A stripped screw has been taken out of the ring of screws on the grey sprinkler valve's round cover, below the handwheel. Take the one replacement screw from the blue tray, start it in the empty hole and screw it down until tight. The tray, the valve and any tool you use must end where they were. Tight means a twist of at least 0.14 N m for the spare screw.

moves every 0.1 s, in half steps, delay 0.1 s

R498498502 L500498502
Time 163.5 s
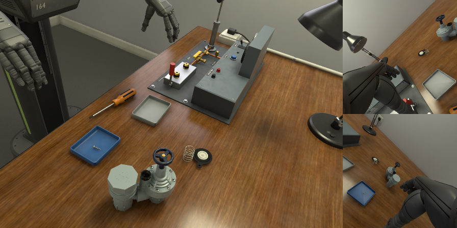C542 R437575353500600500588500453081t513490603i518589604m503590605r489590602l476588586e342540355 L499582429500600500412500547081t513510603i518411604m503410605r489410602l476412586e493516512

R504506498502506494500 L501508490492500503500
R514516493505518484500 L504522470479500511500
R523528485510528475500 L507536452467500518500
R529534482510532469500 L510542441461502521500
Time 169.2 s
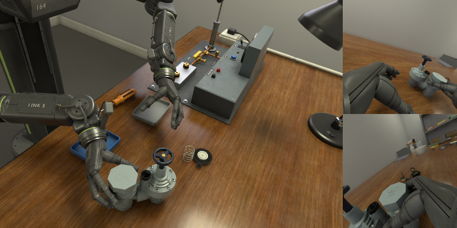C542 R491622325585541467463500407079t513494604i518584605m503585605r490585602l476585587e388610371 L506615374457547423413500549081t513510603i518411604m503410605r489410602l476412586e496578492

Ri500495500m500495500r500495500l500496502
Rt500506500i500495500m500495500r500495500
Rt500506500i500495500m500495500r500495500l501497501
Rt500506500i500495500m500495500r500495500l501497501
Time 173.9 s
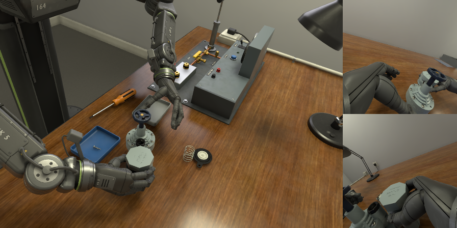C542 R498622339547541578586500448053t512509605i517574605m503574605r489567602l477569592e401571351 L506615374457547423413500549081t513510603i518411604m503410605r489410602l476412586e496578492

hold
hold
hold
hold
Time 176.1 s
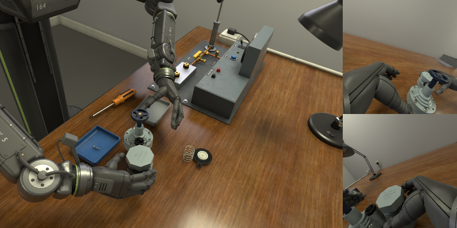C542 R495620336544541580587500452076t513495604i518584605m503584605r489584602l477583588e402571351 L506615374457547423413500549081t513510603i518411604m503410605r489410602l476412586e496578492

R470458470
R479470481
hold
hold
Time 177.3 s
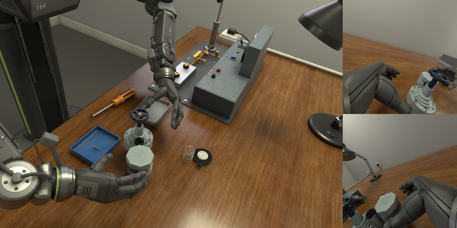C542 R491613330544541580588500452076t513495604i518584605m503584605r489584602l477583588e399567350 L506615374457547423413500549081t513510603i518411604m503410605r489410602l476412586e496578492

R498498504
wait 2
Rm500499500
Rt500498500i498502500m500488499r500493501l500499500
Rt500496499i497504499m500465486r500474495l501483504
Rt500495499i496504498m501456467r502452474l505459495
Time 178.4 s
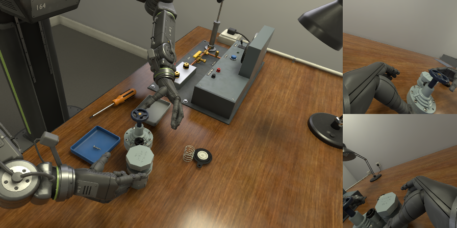C542 R490614330544541580588500452061t512490603i513588604m505538567r491534566l482531568e399567350 L506615374457547423413500549081t513510603i518411604m503410605r489410602l476412586e496578492

Rl501500496
R488492503494494498500t500505501i499495501r500500497l501500497
R466484502486484493500t500509500i499490499
R452478503479472489500t500512495i500489496
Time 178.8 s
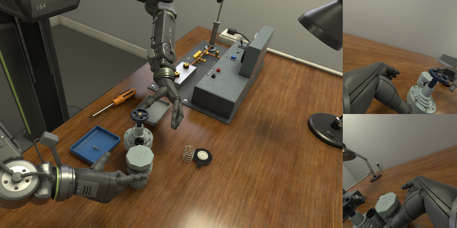C542 R490613330543541580588500453060t513490603i513588604m505537563r491533558l482532552e399567350 L506615374457547423413500549081t513510603i518411604m503410605r489410602l476412586e496578492

R447478507475466486500t500513489i500488489l500500499
R455480511473462486500t500512487i501489488
R463484516473462486500t501511490i501490491
R467488520471462486500t501511495i501490496
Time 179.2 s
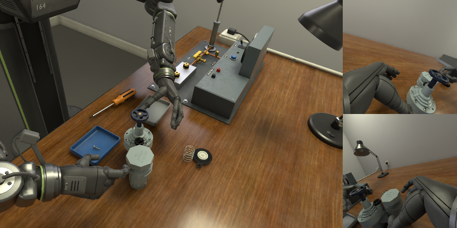C542 R482611330533549581594489468035t513506595i513571596m505537562r491533556l482533550e396566349 L506615374457547423413500549081t513510603i518411604m503410605r489410602l476412586e496578492

R468492524471462486500t501510498i501490499
R466496528471462486500t501511500i501489500
R466498532471462486500t501509500i501495500
R464500536471462486500i500495500
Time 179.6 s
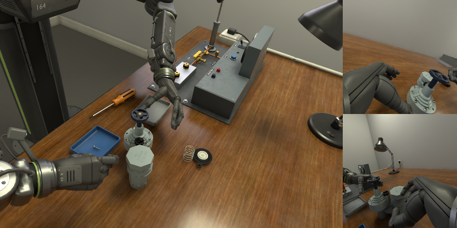C542 R477610333521560578597478491017t514519590i514559592m505537562r491533556l482533550e396565348 L506615374457547423413500549081t513510603i518411604m503410605r489410602l476412586e496578492

R463502538471462488500t500498499i501495498m500500499r500501499l500500499
R461504542469462488500t499495500i500498500m501500500l501500500
R463504544469462490500t500499500m500500501
R463506548469462490500t500502500m500500501
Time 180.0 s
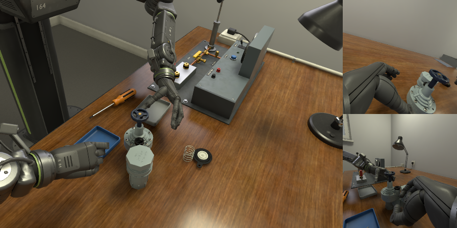C542 R471611338510571570594471516011t514521590i515554591m505536562r492534555l482533550e393562347 L506615374457547423413500549081t513510603i518411604m503410605r489410602l476412586e496578492

R467504550471464490500t501504500
R469506550471464490500t500506498i501493497m500500498r500500499l500500499
R471506550471462490500t500501500i500499500m500500499r500499500l499500500
R475508550470462492500i500501500
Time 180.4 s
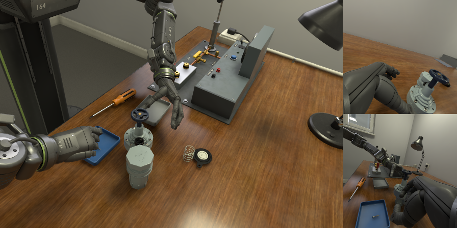C542 R465613345501582558587471539008t515524590i515554591m505536562r492534555l483533550e387559346 L506615374457547423413500549081t513510603i518411604m503410605r489410602l476412586e496578492

R479508549470462492500m500500501r500500501l500500501
R485510547470462492500
R489512543471462490500
R493516542471460490500
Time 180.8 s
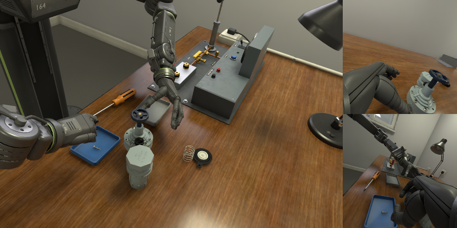C542 R461615352495590543575475561009t514524590i515554591m505536562r492534556l482533550e385556346 L506615374457547423413500549081t513510603i518411604m503410605r489410602l476412586e496578492

R498520538471460490500
R502524534473460490500
R506528530473462488500
R510534527473462488500
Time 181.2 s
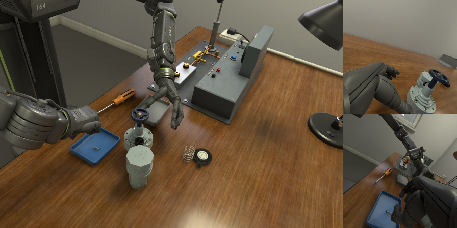C542 R461618358492596526558483580009t514524590i515555591m505536562r492534556l482533550e386555346 L506615374457547423413500549081t513510603i518411604m503410605r489410602l476412586e496578492

R512540525473460486500
R515544521473460486500
R519550519473460486500
R515544515477468488500e538502508
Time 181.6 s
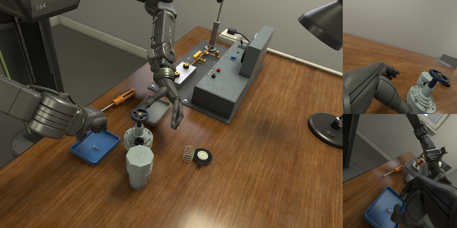C542 R463625361496599510538492592009t514524590i515555591m505536562r492534556l482533550e391555347 L506615374457547423413500549081t513510603i518411604m503410605r489410602l476412586e496578492

R509528511
hold
hold
hold
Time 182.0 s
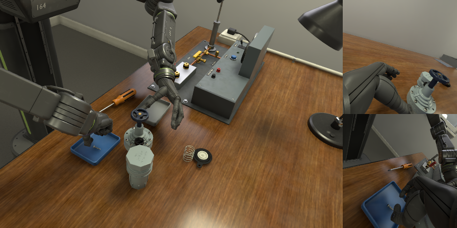C542 R465631362500600500525500597009t514524590i515555591m505536562r492534556l482533550e396555348 L506615374457547423413500549081t513510603i518411604m503410605r489410602l476412586e496578492

R500498502
R500500502
R500512502
R500528502
R502538502500502500500
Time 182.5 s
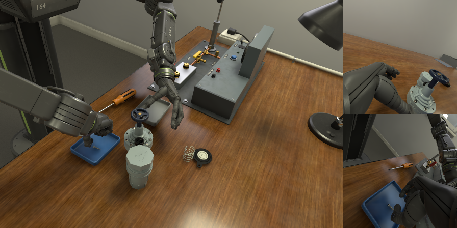C542 R465632362500600500525500597009t514524590i515555591m505536562r492534556l482533550e396556348 L506615374457547423413500549081t513510603i518411604m503410605r489410602l476412586e496578492

R502542502
R502538502500504500500
R500530502
R500522502
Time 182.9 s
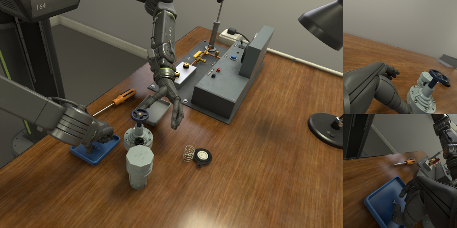C542 R465638362500600500526500597009t514524590i515555591m505536562r492534556l482533550e398559348 L506615374457547423413500549081t513510603i518411604m503410605r489410602l476412586e496578492

R500514502
R498512502
R498510504
hold
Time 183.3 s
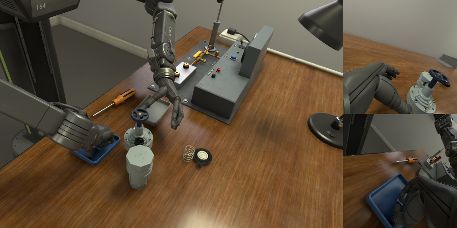C542 R465641362500600500527500596009t514524590i515555591m505536562r492534556l482533550e399561349 L506615374457547423413500549081t513510603i518411604m503410605r489410602l476412586e496578492

hold
Ri500500501
R500502502
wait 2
Rt500505500i500496501
hold
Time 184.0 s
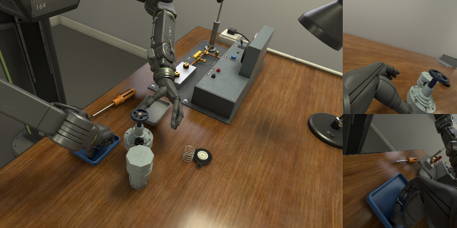C542 R466642362500600500527500596009t514524590i515554591m505536562r492534556l482533550e399561349 L506615374457547423413500549081t513510603i518411604m503410605r489410602l476412586e496578492

Ri500496501
Ri500496501
Ri500496501
Rt500501501i500496501
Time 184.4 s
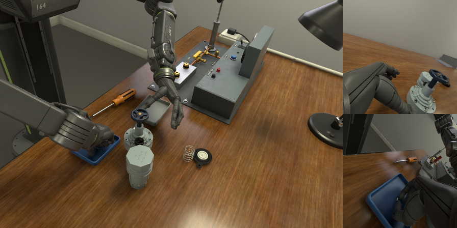C542 R466642362500600500527500596002t515529590i515549591m505536562r492534556l482533550e399561349 L506615374457547423413500549081t513510603i518411604m503410605r489410602l476412586e496578492

Rt500503501i500496501
Rt500504500i500496500
Rt500504500i500496500
Rt500501500i500500501
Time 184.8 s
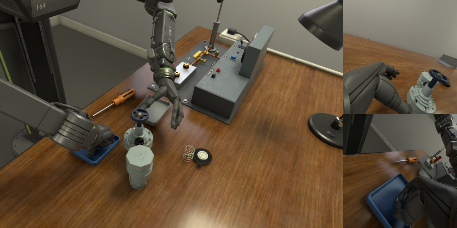C542 R466641362500600500527500596000t514531590i516545591m505536562r492534556l482533550e399561349 L506615374457547423413500549081t513510603i518411604m503410605r489410602l476412586e496578492

Rt500501499i500499499r500500499l500500499
Rt501503498i501497498m500500497r500500497l500500498
Rl501500498
Rl501500498
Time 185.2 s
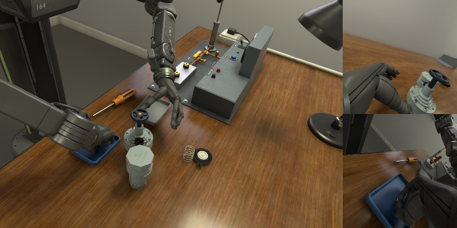C542 R466642362500600500527500596000t514532590i516544591m505536562r492534555l482533550e399561349 L506615374457547423413500549081t513510603i518411604m503410605r489410602l476412586e496578492

Rm500500497r500500498l501500498
hold
hold
R496494502m500500497r500500498l500500498
R496486502
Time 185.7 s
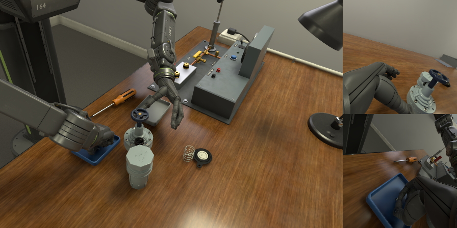C542 R466642362500600500527500596000t515532590i517544590m505536557r492534552l483533547e399561349 L506615374457547423413500549081t513510603i518411604m503410605r489410602l476412586e496578492

R498478502
R500472502i500497499m500501499r500501498l500501499
R500468502
R498466502
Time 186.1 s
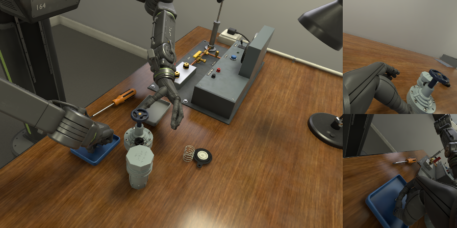C542 R466639362500600500526500596000t515533590i516544591m505537555r492534550l482533545e398560348 L506615374457547423413500549081t513510603i518411604m503410605r489410602l476412586e496578492

R498462502
R498460502
R500470504
R500482504
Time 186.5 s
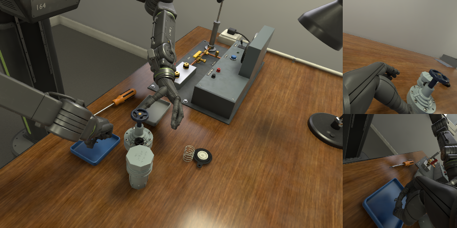C542 R465634362500600500527500596000t515532590i516543591m505537555r492535549l482534545e396557348 L506615374457547423413500549081t513510603i518411604m503410605r489410602l476412586e496578492

hold
hold
hold
hold
R498492506510510499500
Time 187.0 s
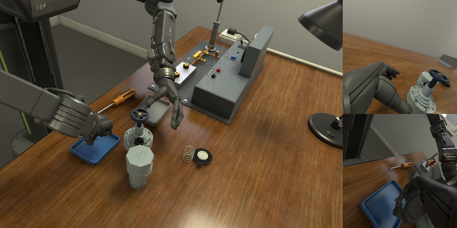C542 R465632362500600500526500596000t515532590i516543591m505537555r492535549l482534545e396556348 L506615374457547423413500549081t513510603i518411604m503410605r489410602l476412586e496578492

R497488508522520495500
R495484510532530494500
R495484508536534494500
R495482508538534494500
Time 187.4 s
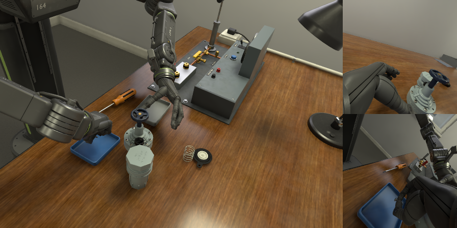C542 R465630363502599512537488592000t515532590i516543591m505537555r492535549l482534545e393558347 L506615374457547423413500549081t513510603i518411604m503410605r489410602l476412586e496578492

R497484508538536494500t500503499i501496498r500501499l500501499
R497484508536536494500
R497486508536536494500
R498486506536536494500
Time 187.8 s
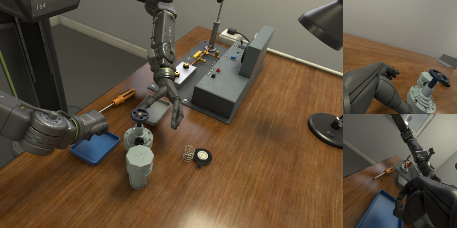C542 R465627365509595531553469579000t515532590i517543591m505537555r492535548l482535544e387561346 L506615374457547423413500549081t513510603i518411604m503410605r489410602l476412586e496578492

R498486506536536494500
R498486506536536494500
R500486504534536494500
R500488502534538494500
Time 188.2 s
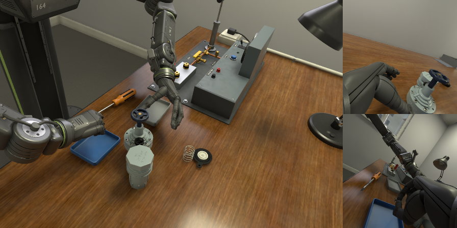C542 R465625366520586547566453559000t515532590i517543591m505537555r492535548l482535544e381564346 L506615374457547423413500549081t513510603i518411604m503410605r489410602l476412586e496578492

R500488504534538494500
R500488502534538494500
R502488502534538494500
R502488500534538494500
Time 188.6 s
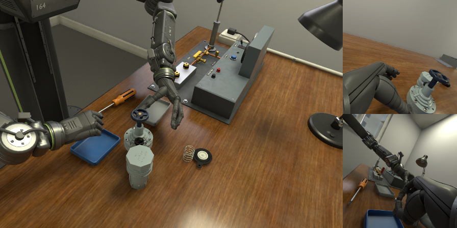C542 R466623366533575557574442534000t515532590i517543591m505537555r492535548l482535544e374567346 L506615374457547423413500549081t513510603i518411604m503410605r489410602l476412586e496578492

R504488502534538494500
R504488500535536492500
R506488500535536492500
R506488500535536492500
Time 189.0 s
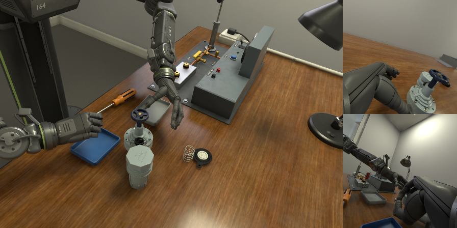C542 R467621366548562562576436506000t515532590i517543591m505537555r492535548l482535544e369570347 L506615374457547423413500549081t513510603i518411604m503410605r489410602l476412586e496578492

R506488498534538494500
R506488500536538494500
R508488499536538494500e490514505
R510490499537536492500e494516506
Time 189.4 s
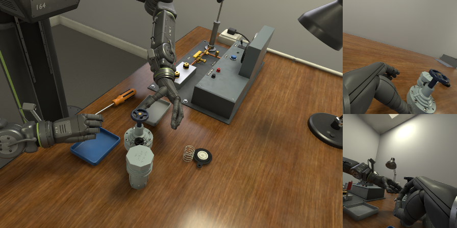C542 R469618366563548561572435477000t515532590i517543591m505537555r492535548l482535544e365573349 L506615374457547423413500549081t513510603i518411604m503410605r489410602l476412586e496578492

R510490499535536492500e496518506
R510492499536536494500e493524508
R512490499536536494500
R512492499536536494500
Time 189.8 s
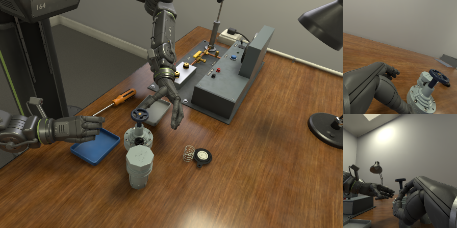C542 R471617365576534556563440451000t515532590i517543591m505537555r492535548l482535544e363575349 L506615374457547423413500549081t513510603i518411604m503410605r489410602l476412586e496578492

R514492499536536494500
R514492499538536494500
R514494499538536496500
R516494499538534496500
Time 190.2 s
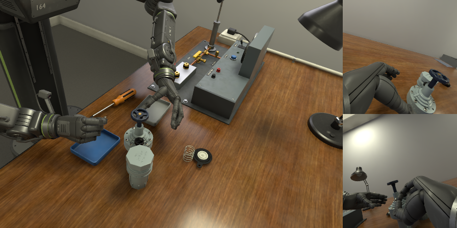C542 R474615364587521545549451428000t515532590i517543591m505537555r492535548l482535544e363579351 L506615374457547423413500549081t513510603i518411604m503410605r489410602l476412586e496578492

R516496499538534496500
R518496499538534496500
R518498499538534496500
R518498499538534498500
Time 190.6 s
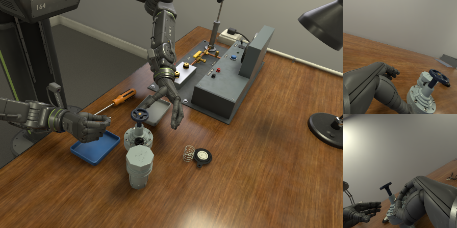C542 R477614363594511531533467411000t515532590i517543591m505537555r492535548l482535544e365584352 L506615374457547423413500549081t513510603i518411604m503410605r489410602l476412586e496578492

R518498499538534498500
R520500499538532498500
R522500501536530498500
R524504502530524500500
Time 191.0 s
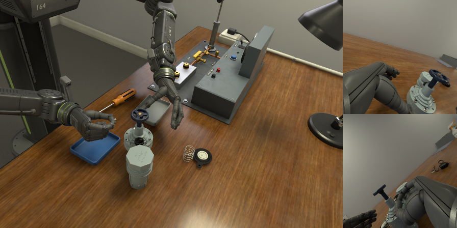C542 R480614362599505515516487402000t515532590i517543591m505537555r492535548l482535544e369589354 L506615374457547423413500549081t513510603i518411604m503410605r489410602l476412586e496578492

R526506504522518501500
R528510504e537518510
R530510504506506500500
R522506503
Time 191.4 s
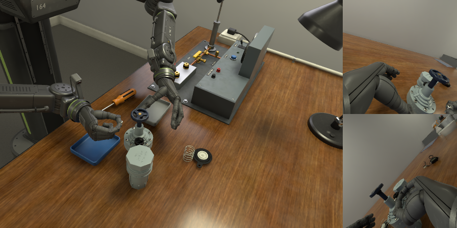C542 R485615362600504506506499400000t515532590i517543591m505537555r492535548l482535544e374594356 L506615374457547423413500549081t513510603i518411604m503410605r489410602l476412586e496578492

hold
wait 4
R500500502
R500500500
hold
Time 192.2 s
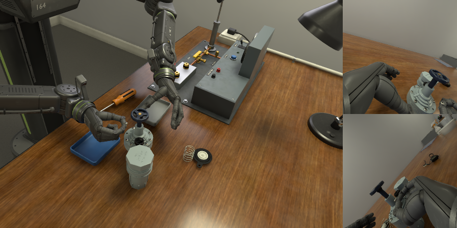C542 R487616362600504505505500400000t515532590i517543591m505537555r492535548l482535544e377595357 L506615374457547423413500549081t513510603i518411604m503410605r489410602l476412586e496578492

hold
hold
R500502502502500494500
R502508500505500488500
R504512500507500484500
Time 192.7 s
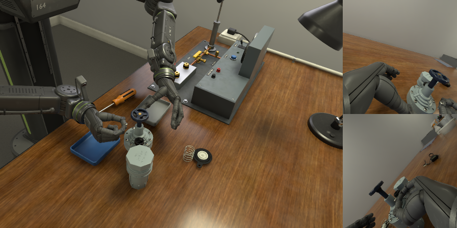C542 R487616362600502505505501400000t515532590i517543591m505537555r492535548l482535544e377595357 L506615374457547423413500549081t513510603i518411604m503410605r489410602l476412586e496578492

R506512498507500484500t501503499i500496497
R504510500
R502506500504500494500
R500504502
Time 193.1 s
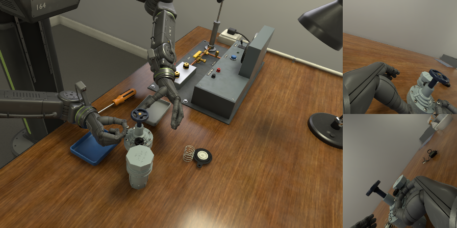C542 R488618361600495505505504400000t515532590i516543591m505537555r492535548l482535544e378597359 L506615374457547423413500549081t513510603i518411604m503410605r489410602l476412586e496578492

hold
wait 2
R498500502
R498502502
R498504502
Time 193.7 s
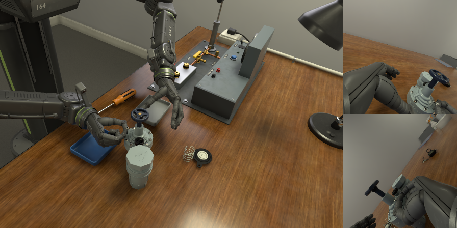C542 R488619361600494505505505400000t515532590i516543591m505537555r492535548l482535544e378598359 L506615374457547423413500549081t513510603i518411604m503410605r489410602l476412586e496578492

R500506502
R500506502
R500506502
hold
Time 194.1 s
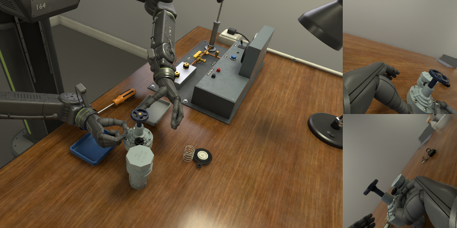C542 R488620361600494505505505400000t516532591i516543591m505537555r492535548l482535544e379598359 L506615374457547423413500549081t513510603i518411604m503410605r489410602l476412586e496578492

hold
hold
hold
R500496502
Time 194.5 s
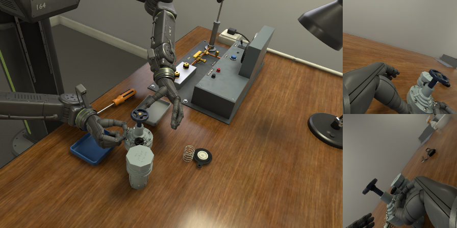C542 R488620361600494505505505400000t516532591i516543591m505537555r492535548l482535544e379599360 L506615374457547423413500549081t513510603i518411604m503410605r489410602l476412586e496578492

R500494502
R500492502
R500492500t499502499i501498499
R502494500m500500501r500500501l500499501
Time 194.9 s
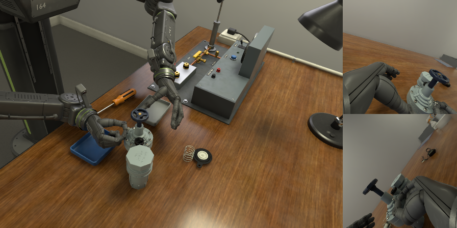C542 R488620361600494505505505400000t516532591i516543591m505537555r492535548l482535544e379598360 L506615374457547423413500549081t513510603i518411604m503410605r489410602l476412586e496578492

Rt499503499
Ri500497498
hold
hold
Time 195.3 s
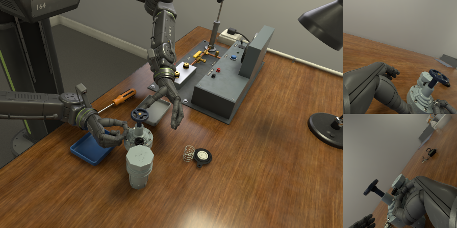C542 R488619361600494505505505400000t515532591i517543591m505537555r492535549l482534545e379598359 L506615374457547423413500549081t513510603i518411604m503410605r489410602l476412586e496578492

R496498502t500504498
hold
hold
R496498502
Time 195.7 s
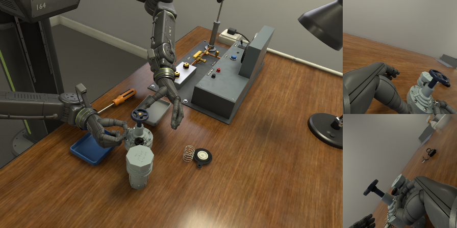C542 R488619361600494505505505400000t515532591i516543591m505537555r492535549l482534545e379598359 L506615374457547423413500549081t513510603i518411604m503410605r489410602l476412586e496578492

R498500502
hold
R500502502i501496498m500500499
R500504502t500505498l500501500
Rr499500499
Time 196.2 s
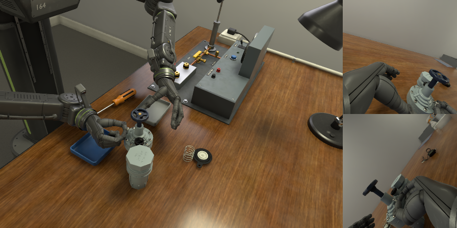C542 R488620361600494505505505400000t515532591i516543591m505537555r492535549l482534545e378598359 L506615374457547423413500549081t513510603i518411604m503410605r489410602l476412586e496578492

R498502502l500501499
hold
R500500502
hold
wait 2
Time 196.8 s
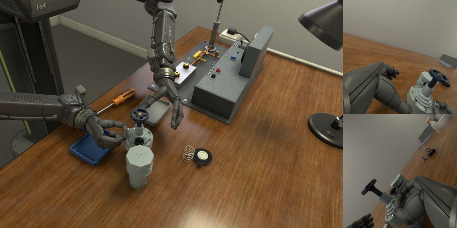C542 R488621361600494505505505400000t515532591i517543591m505537555r491535548l481535544e378599360 L506615374457547423413500549081t513510603i518411604m503410605r489410602l476412586e496578492

R498500502
hold
R498502502
hold
R500504504t500503498i500498499m500500501r500500501l501499501
R498504504
Ri500497499
R500504502t500504497i500497498
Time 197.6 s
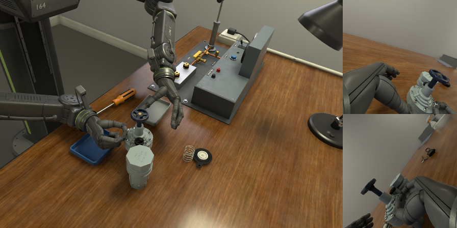C542 R488621361600494505505505400000t515532591i517543591m505537555r491535549l482534544e378599360 L506615374457547423413500549081t513510603i518411604m503410605r489410602l476412586e496578492

R500504502i500496498
Rt500505497m500500499
Rr500500499l500501499
hold
